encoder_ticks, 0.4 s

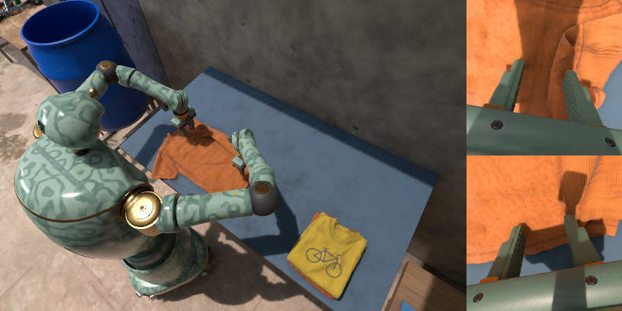R joints 103 51 -112 105 -118 83 -61, 485 -266 38, 0 0 -100, 100 1 0, 44. L joints 104 21 -111 96 114 -82 9, 489 75 44, 1 0 -100, 100 2 1, 44. Torso joints 268. Base. Camera 73 -610 1020, 37 37 -85, 61 -79 -8
3223,2631,773,3243,710,2997,1357,44,3226,2289,785,3142,3345,1110,2152,44,268,0,0,2048

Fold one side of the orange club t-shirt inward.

3307,2680,784,3332,725,3083,1347,44,3311,2313,801,3228,3424,1066,2207,44,268,0,0,2048
